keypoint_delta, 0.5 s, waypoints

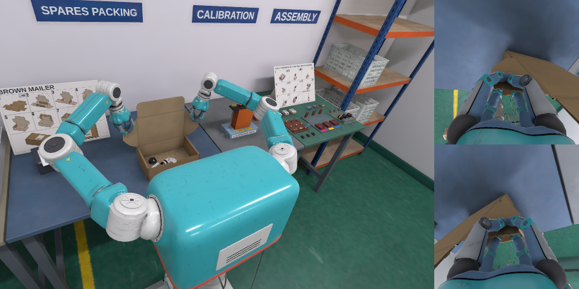R -18 685 1032, -22 97 0, 66 15 -73, 0, tips 0 -7 122, 8 0 123, 0 7 123, -8 0 122. L -309 682 875, 16 97 18, -8 -17 98, 0, tips 0 6 123, 7 0 123, 0 -8 123, -9 0 123. Base. Camera 1663, 9 63 78, 99 -14 0

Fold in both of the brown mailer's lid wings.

R476500447533502537506501527t500524481i466500467m500465466r534500468 L555499485449504497475502509t500472477i465500465m500535467r536500467 B500500500
